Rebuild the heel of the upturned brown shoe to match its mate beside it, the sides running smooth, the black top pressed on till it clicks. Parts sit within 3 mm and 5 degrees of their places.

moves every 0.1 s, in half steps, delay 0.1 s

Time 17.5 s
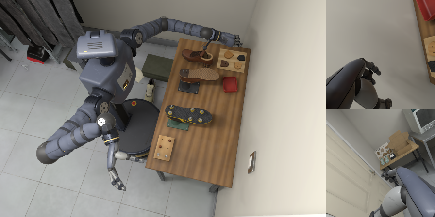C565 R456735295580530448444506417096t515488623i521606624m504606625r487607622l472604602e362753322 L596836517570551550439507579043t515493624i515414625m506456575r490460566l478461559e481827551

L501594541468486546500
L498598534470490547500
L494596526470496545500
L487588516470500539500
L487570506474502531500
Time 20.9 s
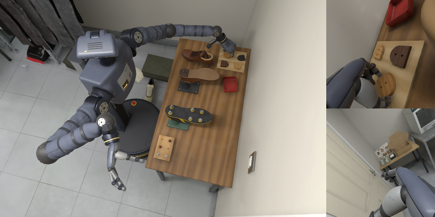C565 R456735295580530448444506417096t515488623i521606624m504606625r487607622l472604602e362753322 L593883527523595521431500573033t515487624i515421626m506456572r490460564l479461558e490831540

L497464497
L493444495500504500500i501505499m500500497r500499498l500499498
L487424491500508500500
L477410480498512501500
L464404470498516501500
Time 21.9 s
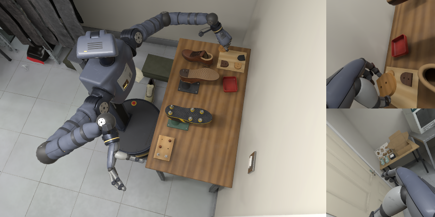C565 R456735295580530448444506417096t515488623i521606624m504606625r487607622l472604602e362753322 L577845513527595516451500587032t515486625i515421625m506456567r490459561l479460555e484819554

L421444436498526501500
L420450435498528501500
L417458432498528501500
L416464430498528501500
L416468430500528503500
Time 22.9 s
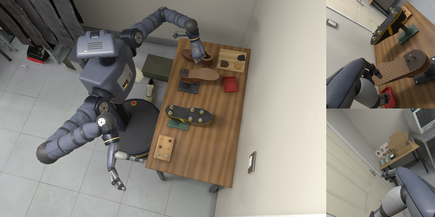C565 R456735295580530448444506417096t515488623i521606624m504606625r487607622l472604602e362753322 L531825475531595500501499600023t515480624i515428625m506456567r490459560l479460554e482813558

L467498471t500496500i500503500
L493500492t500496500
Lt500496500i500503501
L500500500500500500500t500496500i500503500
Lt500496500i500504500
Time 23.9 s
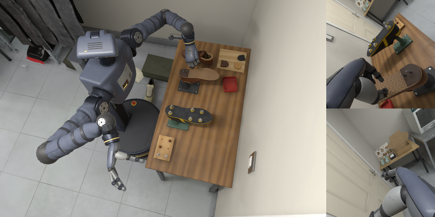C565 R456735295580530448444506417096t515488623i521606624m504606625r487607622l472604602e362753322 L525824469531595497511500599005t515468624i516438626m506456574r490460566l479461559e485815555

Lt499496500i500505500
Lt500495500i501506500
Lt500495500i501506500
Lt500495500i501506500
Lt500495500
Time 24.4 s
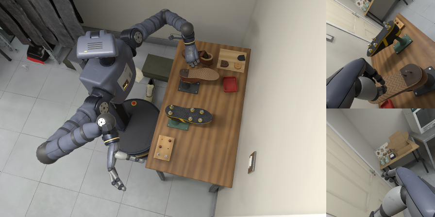C565 R456735295580530448444506417096t515488623i521606624m504606625r487607622l472604602e362753322 L525824469531595497511500599000t515461625i517446626m506456574r490460566l479461559e485815555

Lt501495498i501507498m500500499r500500499l500500499
Lt501494498m500500497r500500497l500500498
Ll500500497
Lm500500497r500500497
L501500504t500496499i500503499
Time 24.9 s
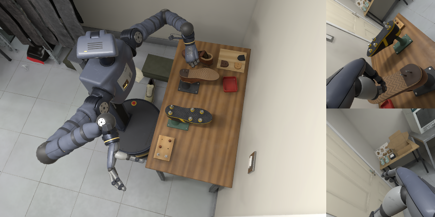C565 R456735295580530448444506417096t515488623i521606624m504606625r487607622l472604602e362753322 L525824469531595497511500599000t515460625i517449625m506456572r490460563l478461557e485815555

R497498497 L506498513500498500500t500510501i499488502m500501500r500500501l501500501
R492496494 L509496526500494503500t500528501i498470502m500500503r500500502
R488494489 L515496542500490506500t500535500i498466501m500500504l500500502
R484492485 L517498559501484507500t500525499i499470498r500500502l500500502e464488529
R479492481 L511504577501478510500t500512498e453518522
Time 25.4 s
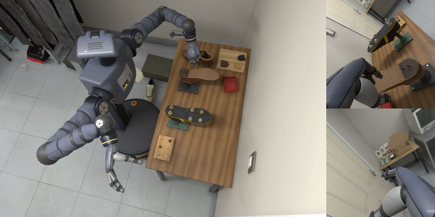C565 R454734293580530448444506417096t515488623i521606624m504606625r487607622l472604602e362755321 L527823476528596499505500600035t515489626i515421628m506457574r490460564l479461558e481812559

R476490478 L502516591500470513500i500493498e442548513
R475488477 L486530600499464517500
R473488475 L471540601497460518500e413574501
R473488475 L458550598497456518500e406576492
R475488474 L444554588497456518500
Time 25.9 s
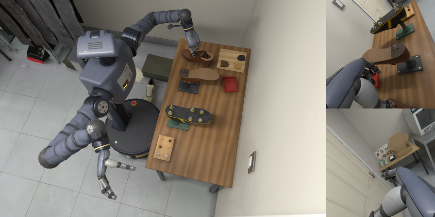C565 R447731287580530448444506417096t515488623i521606624m504606625r487607622l472604602e360762319 L523831502514599502474501596047t515496624i515410626m506457574r490460566l479461559e463826562

R476490476 L435556580496458517500
R480492480 L429558574494458518500e383552472
R485494486 L425558573492458518500e377538469
R491496492 L421556571490458516500e366516473
L416554568489458515500e366506465
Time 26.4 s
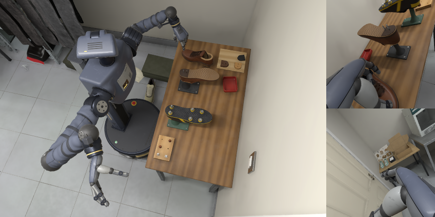C565 R442729281580530448444506417096t515488623i521606624m504606625r487607622l472604602e360768317 L504846523498600497438501578047t515496624i515410626m506457574r490460566l479461559e433843554

L413548567488458513500
L411538569488458513500
L414528569486460512500
L424514565487464509500
R500500500 L438498556490472506500
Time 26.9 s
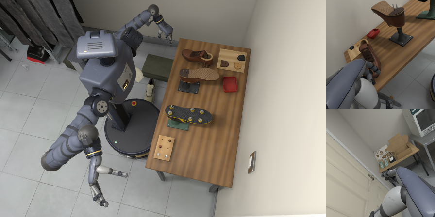C565 R442729281580530448444506417096t515488623i521606624m504606625r487607622l472604602e360768317 L480856541491598482412501548047t515496624i515410626m506457574r490460566l479461559e401844540

L456486546494482505500
L472484532495490504500
L489492515
hold
L502500499
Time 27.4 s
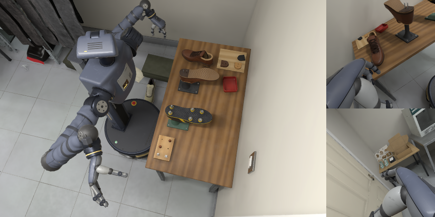C565 R442729281580530448444506417096t515488623i521606624m504606625r487607622l472604602e360768317 L471854550491597476407501537047t515496624i515410626m506457574r490460566l479461559e394842537

hold
hold
R500504500 L500504500
R500512500e502512499 L500512500e502514499
R500518500e500518500 L500520500e503524500
R500524500e498524501 L500524500e501528502
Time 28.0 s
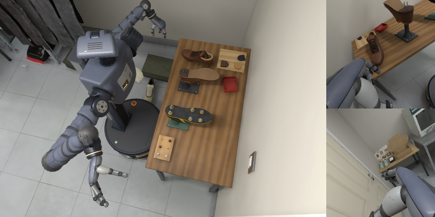C565 R442730281580530448444506417096t515488623i521606624m504606625r487607622l472604602e361770316 L471855550491597476407500537047t515496624i515410626m506457574r490460566l479461559e394843537

R500530500e498530501 L500528500e501530502
R500536500e500536500 L500536500e500536500
R500542500e502544499 L500542500e499540498
R500548500e505550496 L500548500e500542497
R500550500e506554495 L500550500e499544496
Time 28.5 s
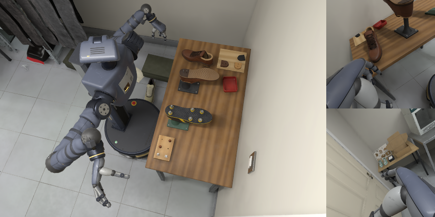C565 R442739281580530448444506417096t515488623i521606624m504606625r487607622l472604602e361779316 L471864550491597476407500537047t515496624i515410626m506457574r490460566l479461559e394852537

R500546500e503550497 L500548500e500544497
R500544500e502544499 L500544500e500542500
R500542500e498540501 L500540500e500540500
R500540500e500540500 L500540500e500540500
R500540500e500540500 L500540500e500540500
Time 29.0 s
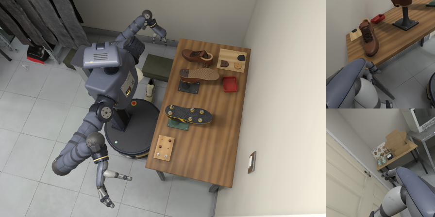C565 R442752281580530448444506417096t515488623i521606624m504606625r487607622l472604602e361793316 L471877550491597476407500537047t515496624i515410626m506457574r490460566l479461559e394864536

R500538500e498536501 L500538500e501540502
R500538500e500538500 L500540500e501540502
R500538500e500538500 L501540502e501540502
R500538500e498538501 L500538500e501538502
R500542500e500542500 L500540500e500540500
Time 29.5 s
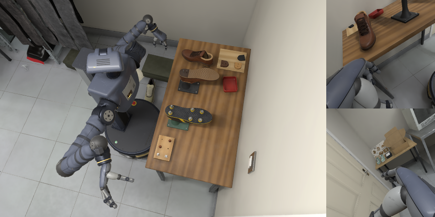C565 R442763281580529448444506417096t515488623i521606624m504606625r487607622l472604602e361804316 L472888550491597476407500537047t515496624i515410626m506457574r490460566l479461559e394875536

R500542500e500542500 L500540500e500540500
R500540500e500538500 L500538500e500540500
R500538500e500536500 L500538500e500538500
R501538502e500538500 L500540500e500538500
R500538500e500538500 L500538500e500540500
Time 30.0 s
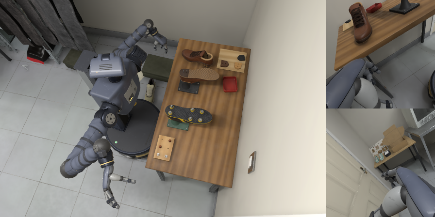C565 R442774281580530448444506417096t515488623i521606624m504606625r487607622l472604602e361815316 L472899550491597476407500537047t515496624i515410626m506457574r490460566l479461559e394886536

R500538500e500538500 L500538500e500540500
R498538501e500538500 L500538500e500538500
R498538501e500538500 L500538500e500538500
R500538500e500538500 L500538500e500538500
R502538499e500538500 L500538500e500538500
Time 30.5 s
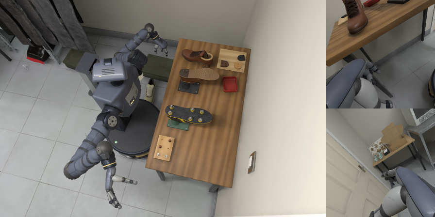C565 R442785281580530448444506417096t515488623i521606624m504606625r487607622l472604602e361825316 L471910550491597476407500537047t515496624i515410626m506457574r490460566l479461559e394897536

R500538500e500538500 L500538500e500538500
R500538500e500536500 L500538500e500538500
R500536500e498536501 L500536500e500538503
R500538500e498538501 L500538500e500540503
R500542500e498540501 L500542500e500542500
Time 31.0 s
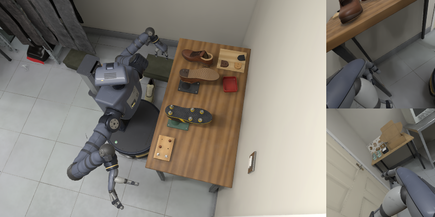C565 R442795281580529448444506417096t515488623i521606624m504606625r487607622l472604602e361836316 L471920550491597476407500537047t515496624i515410626m506457574r490460566l479461559e394907536

R500542500e500542500 L500542500e500542500
R500542500e502544499 L500542500e500542500
R500542500e500540500 L500540500e500542500
R500540500e500540500 L500540500e500540500
R500540500e500540500 L500540500e500540500
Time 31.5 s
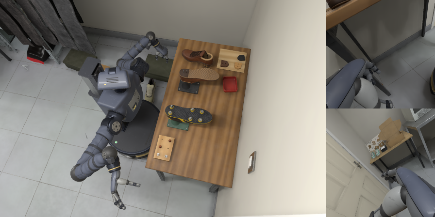C565 R442807281580530448444506417096t515488623i521606624m504606625r487607622l472604602e361847316 L471932550491597476407500537047t515496624i515410626m506457574r490460566l479461559e394919537

R500542500e500542500 L500542500e500540500
R500540500e500540500 L500542500e500540500
R500540500e500540500 L500540500e500540500
R501540502e500538500 L500540500e500540500
R501536502e497534503 L500536500e501540502
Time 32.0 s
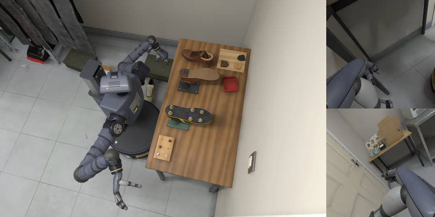C565 R442818281580530448444506417096t515488623i521606624m504606625r487607622l472604602e361859316 L471943550491597476407500537047t515496624i515410626m506457574r490460566l479461559e394930536

R500530500e495526507 L501530502e502538506
R498522501e495520507 L501524502e502532506
R498516501e497516503 L500518500e500520503
R500510500e500510500 L499510498e499510498
Re500504500
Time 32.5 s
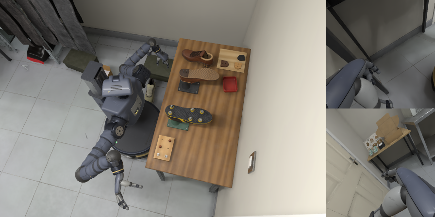C565 R442826281580529448444506417096t515488623i521606624m504606625r487607622l472604602e360865317 L472951550491597476407500537047t515496624i515410626m506457574r490460566l479461559e394939537

R500502500
hold
hold
R500502500 L501502502
R500506500 L501508502
R500514500e500514500 L500514500e499514498
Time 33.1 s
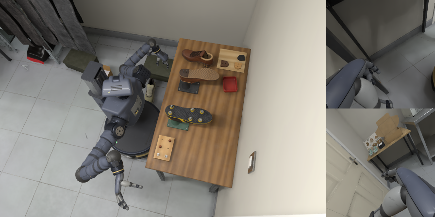C565 R442826281580530448444506417096t515488623i521606624m504606625r487607622l472604602e360866317 L472951550491597476407500537047t515496624i515410626m506457574r490460566l479461559e394939537

R500524500e498522501 L499524498e498524501
R500532500e498532501 L500532500e498534501
R500540500e500540500 L500538500e500538500
R500548500e503550497 L500546500e500542497
R500552500e505556493 L500552500e499544496
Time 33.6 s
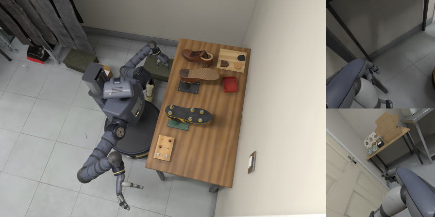C565 R442834281580530448444506417096t515488623i521606624m504606625r487607622l472604602e360873316 L472958550491597476407500537047t515496624i515410626m506457574r490460566l479461559e394946537

R500548500e505552496 L500550500e499544496
R500542500e502542499 L500542500e502542499
R500540500e500540500 L500540500e500540500
R500540500e500540500 L500540500e500540500
R500540500e500538500 L500538500e500540500
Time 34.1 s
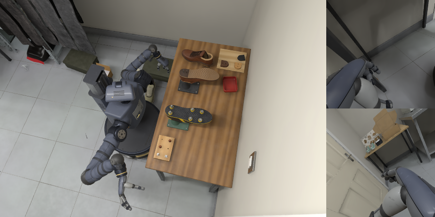C565 R442846281580530448444506417096t515488623i521606624m504606625r487607622l472604602e361887316 L472971550491597476407500537047t515496624i515410626m506457574r490460566l479461559e394958536

R500536500e498536501 L500536500e501538502
R500538500e500540500 L500540500e500540500
R500540500e500540500 L500540500e500540500
R500540500e498538501 L500538500e501540502
R500540500e500540500 L500540500e500540500
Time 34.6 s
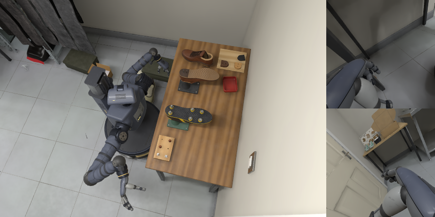C565 R442857281580530448444506417096t515488623i521606624m504606625r487607622l472604602e361898316 L471982550491597476407500537047t515496624i515410626m506457574r490460566l479461559e394969536

R500540500e500540500 L500540500e500540500
R500540500e502540499 L500540500e500540500
R500538500e500538500 L500540500e501540502
R500540500e498538501 L500540500e500540500
R500540500e500540500 L500540500e500540500
